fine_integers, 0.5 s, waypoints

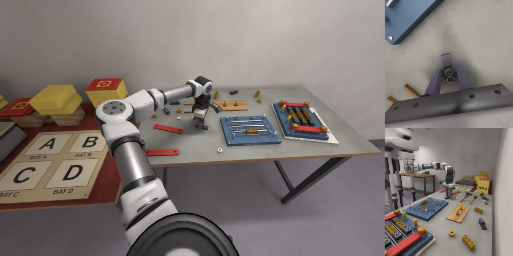R 790 -140 24, 0 -1 -100, -88 47 -1, 35. Base. Camera 250 -12 553, 70 -11 -71, -15 -99 0
79007,-13995,2363,16141,-26920,122,3461,0,0,0

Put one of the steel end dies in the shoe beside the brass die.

79012,-13994,2387,16140,-26922,127,1166,0,0,0
